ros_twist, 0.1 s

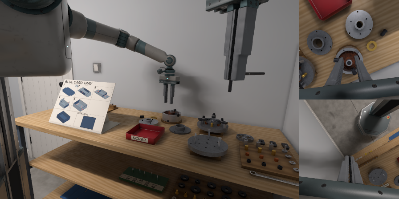R 426 -358 370, 0 0 -100, -6 100 0, 4. L 671 368 140, -1 0 -100, -44 90 0, 35. Base. Camera 167 -600 390, 35 91 -21, 93 -36 1

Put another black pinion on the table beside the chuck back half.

right_twist: {linear: {x: 0.000, y: 0.000, z: 0.000}, angular: {x: 0.00, y: 0.00, z: 0.00}}
right_gripper: {position: 0.000}
left_twist: {linear: {x: 0.081, y: -0.077, z: -0.091}, angular: {x: 0.00, y: 0.00, z: -0.50}}
left_gripper: {position: 0.035}
cmd_vel: {linear: {x: 0.000, y: 0.000}, angular: {z: 0.00}}
